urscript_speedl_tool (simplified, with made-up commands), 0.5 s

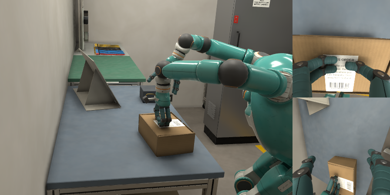R 97 382 1374, -41 90 -11, 86 43 28, 126, tips 0 -75 146, 12 74 147, -12 74 146. L 83 487 1140, 0 100 0, -31 0 95, 16, tips 0 17 125, 12 -16 126, -12 -17 126. Base. Camera 566, 1 31 95, 100 -5 0

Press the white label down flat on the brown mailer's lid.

right: speedl(in_tool([0.000, 0.000, 0.000, 0.00, 0.00, 0.00]), a=5)
right: rq_move(0)
right: set_thumb([0.000, 0.000, 0.000])
right: set_index([0.000, 0.000, 0.000])
right: set_middle([0.000, 0.000, 0.000])
left: speedl(in_tool([0.001, 0.000, -0.024, 0.00, 0.00, 0.00]), a=5)
left: rq_move(187)
left: set_thumb([0.000, 0.009, 0.002])
left: set_index([0.000, -0.006, 0.002])
left: set_middle([0.000, -0.006, 0.002])
set_base([0.000, 0.000, 0.000])
